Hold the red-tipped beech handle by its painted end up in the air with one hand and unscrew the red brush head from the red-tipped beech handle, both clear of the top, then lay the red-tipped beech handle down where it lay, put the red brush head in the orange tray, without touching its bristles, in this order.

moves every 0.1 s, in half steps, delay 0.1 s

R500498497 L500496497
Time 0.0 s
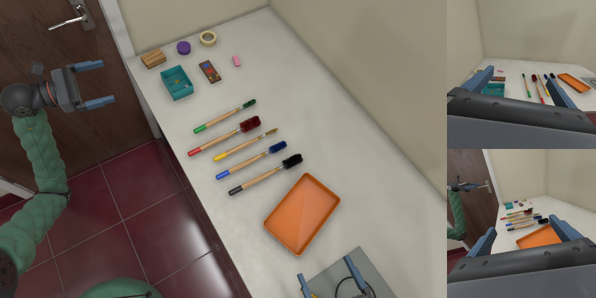C566 R565677254469507595594492532110e524757129 L425657373592507538538510408110e343770320

R499494499 L500492497
R497482497e499484504 L498480496e501484499
R497466497e499468504 L497466497e501470496
R498452496e502456504 L497452497e500458500
R500446497e506452505 L498446496e502452510
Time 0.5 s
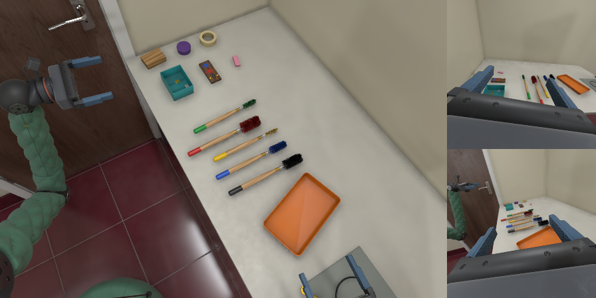C566 R565672254469507595594492532110e524753129 L425652373592507538537510408110e343766320

R500446497e506452505 L500444497e502450510
R500452497e502456504 L500450497e502456504
R500456497e499460504 L500456497e501460499
R499456499e499458504 L498456496e500460497
R497456497e499458504 L497456497e500460497
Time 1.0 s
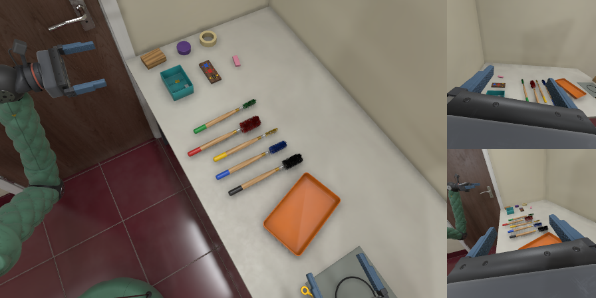C566 R565658254469507595594492532110e525738129 L425638373592508538537510408110e343751321

R498454496e500458503 L497454497e501458499
R500460497e499460504 L500460497e501462496
R500470497e494466503 L500468497e502470489
R499484499e494482503 Le502484491
hold
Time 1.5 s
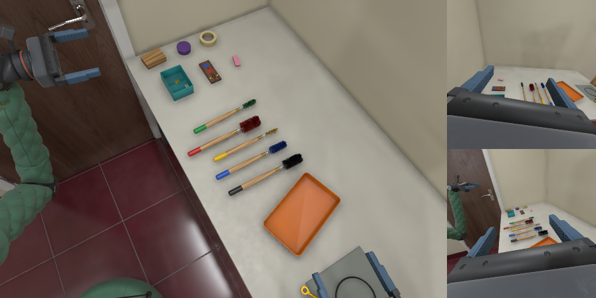C566 R565649254469507595594492532110e525730129 L425630373592508538537510408110e343743320

L500496497
hold
R498496496
L498496496500500500460
R498496496 L505510491499500501460
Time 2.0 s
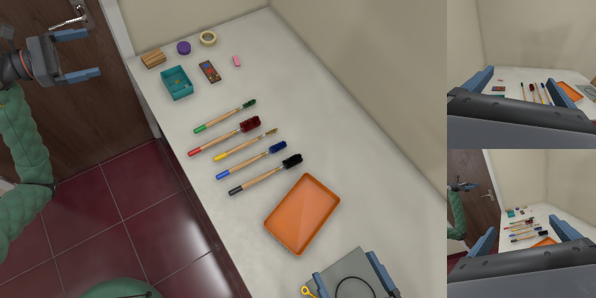C566 R565649254469507595594492532110e524729129 L425630373592508538537510408110e343742320

L515528487496500507460
L528550482493498513460
L539570476491496516460
L544580470489498517476
L548586468488498519500
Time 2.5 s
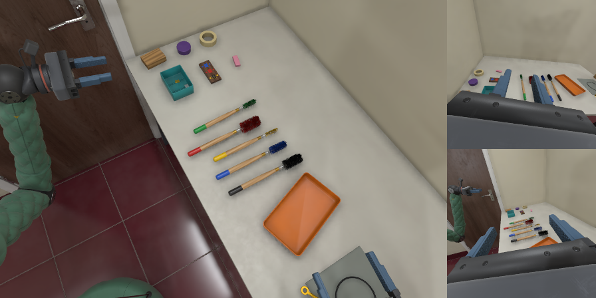C566 R565649254469507595594492532110e524729129 L434646368590521539538508408040e340746312

L547588470487496520500
L545590468487496520500
L545588468487496520500
L545586468487496520500
L547588470487496520500e506510484
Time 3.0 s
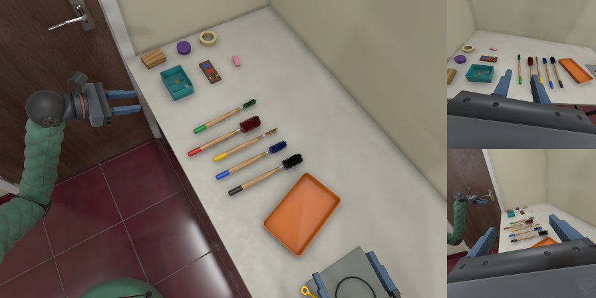C566 R565649254469507595594492532110e524729129 L446669361583540538540504409040e337749306

L544586470488496519500e512510484
L544586470488496519500e514508488
L545588468487496520500
L545586468487496520500
L545586468488496522500
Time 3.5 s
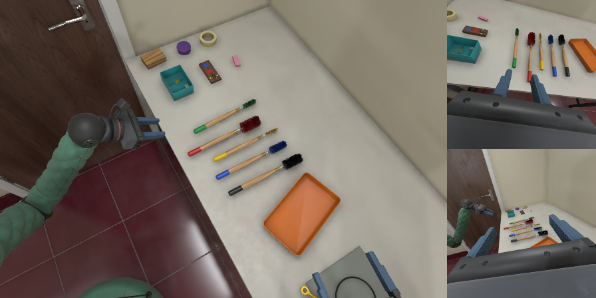C566 R565649254469507595594492532110e524729129 L459694353572559536544501410040e338752301

L543582469490496520500
L541578470491496519500e532512492
L533564476492496514500
L523546481493496510500
L514524488496498507500
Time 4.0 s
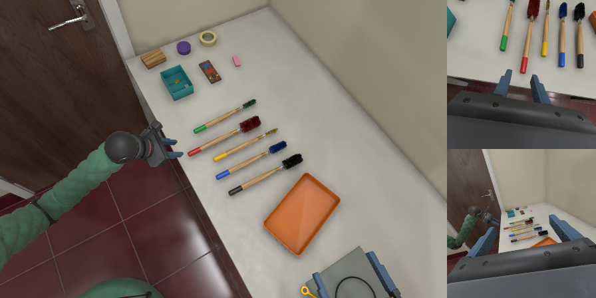C566 R565649254469507595594492532110e524729129 L470716346559574532548500412040e345755298

hold
hold
hold
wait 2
L497494497
hold
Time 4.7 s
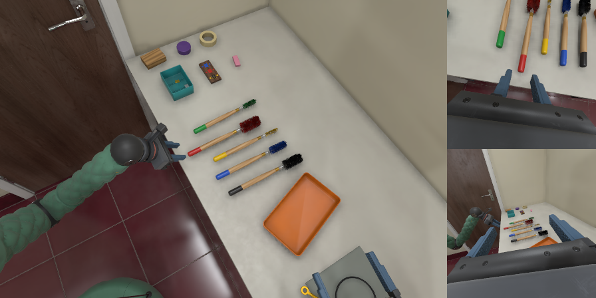C566 R565649254469507595594492532110e524729129 L471717346558575532548500412040e345755299

hold
L511504502
L523514510
L536528517
L543536521
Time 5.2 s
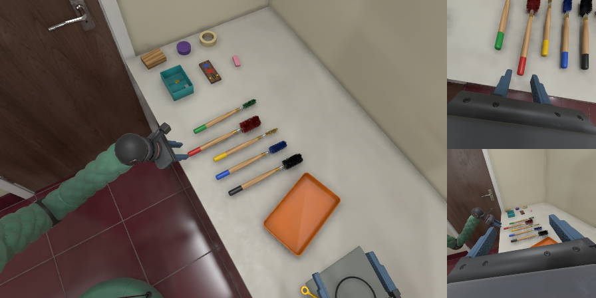C566 R565649254469507595594492532110e524729129 L475720348558575532548500412040e348755300

L538536518
L526528513
L520522508e520508494
L514514505
L506506503
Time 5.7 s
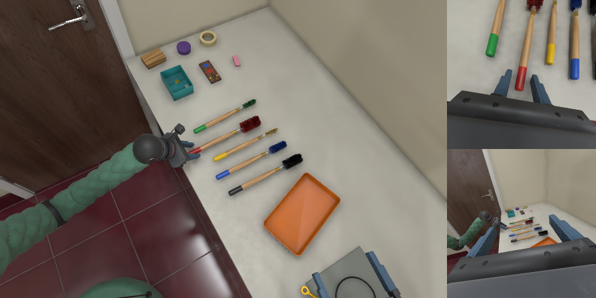C566 R565649254469507595594492532110e524729129 L483729352558575532547500412040e352757299

hold
L499498499
hold
L500498497500500500460
hold
L499496499
hold
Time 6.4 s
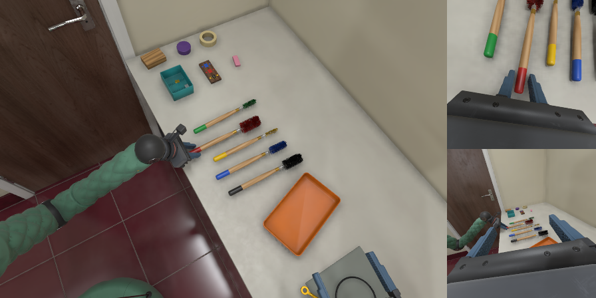C566 R565649254469507595594492532110e524729129 L483729352558575532547500412017e352757299

R500496497501500499460 L499492499
R500492497500502492460 L500476497
R500488500495504485460 L500456497
R501482501492508479500 L499430499
R504478501488510475500 L500408497
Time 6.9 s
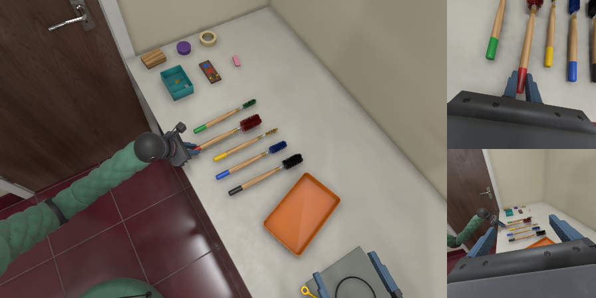C566 R565648255472512595594485530110e527726128 L483723352558575532548500412017e355755303

R504474501482512472500 L505400491e528452591
R506470503480514468500 L513398482499502499500e509424623
R506468503480512465469 L523402469500510497500e520426611
R504468501479510464500 L534406455501520496500e531426599
R506470500477506463500 L544416443500528494500e546442575
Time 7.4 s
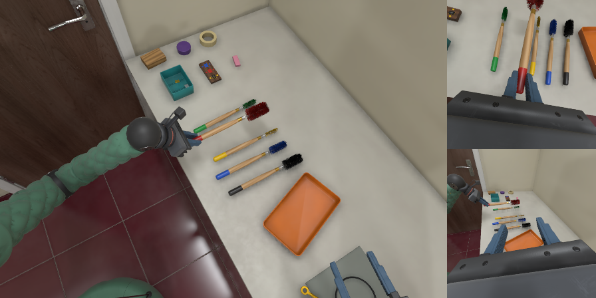C566 R567641256488533594590463524060e539710124 L487698347560574529543500410017e361738330

R507468498476504461500 L550420437498532493500e564460548
R507470498474504460500 L551426433498534493500e579476527
R506466500473502459500 L555428428500536494500e587480521
R504468498473498461500 L555432428500534494500e591480516
R504468498472496463500 L554432430498534493500e592480512
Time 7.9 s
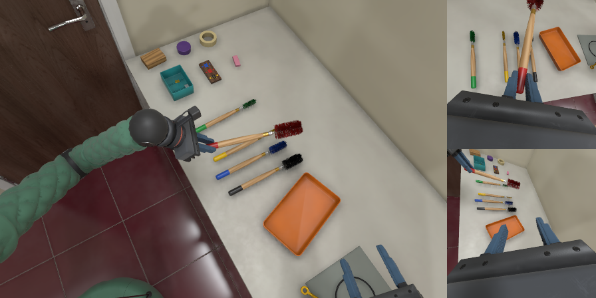C566 R569633257508555583572439534060e551689124 L501678331569572509515499401017e381729340

R504466498470496462500 L554428427500536492500e597478507
R504466498470498464500 L552430429500534492500e598476503
R506466497469498469500 L552432429498534493500e599474499
R506464497466498472500 L552428426498536493500e603472494
R504466496466500474500 L551428427500534494500e600468492
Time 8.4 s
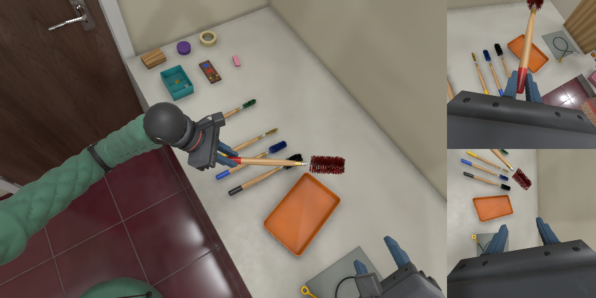C566 R570626257525570567550431553060e558671127 L514662314572568488486498401017e401724341

R503466497468500476500 L551430427500534494500e596462493
R503468497469500480500 L548432433498532493500e570444516
R501472496474498484500e511428515 L544438437498530493500e559446516
R500476497480496487500e508424494 L532450451500524494500e557466498
R501482496484496488500e505434486 L523464464500518494500
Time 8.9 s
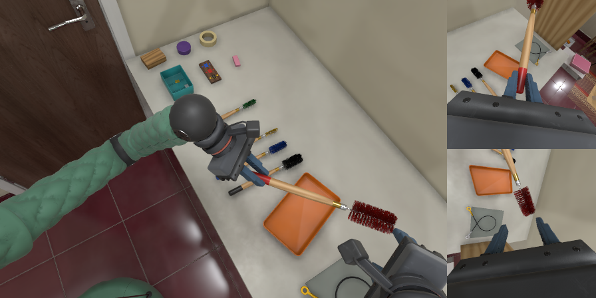C566 R572618257541580544535442573060e562644132 L529643294567565464454499411017e427708343

R500488494e501462496 L512478478
R497494497e500492500
R497498500500500500500
L499498499
hold
